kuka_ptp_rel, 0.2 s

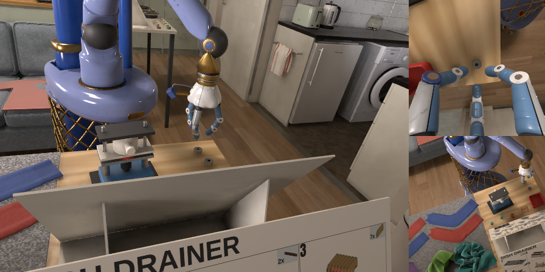R joints 12 31 33 111 -23 46 -86, 475 105 879, -1 -1 -100, -50 87 0, 34, tips 0 -25 146, 21 12 146, -21 12 146. Torso joints 503. Base. Camera 980 -381 1285, -61 61 -52, 65 75 12

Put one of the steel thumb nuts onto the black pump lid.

PTP_REL {A1 -0.79, A2 1.37, A3 -0.80, A4 0.66, A5 -1.30, A6 -2.03, A7 0.81}
GRIP(28.9)
SET_thumb({thumb_x 0.0, thumb_y -2.2, thumb_z 1.9})
SET_index({index_x 3.2, index_y 1.8, index_z 1.7})
SET_middle({middle_x -2.8, middle_y 1.7, middle_z 2.3})
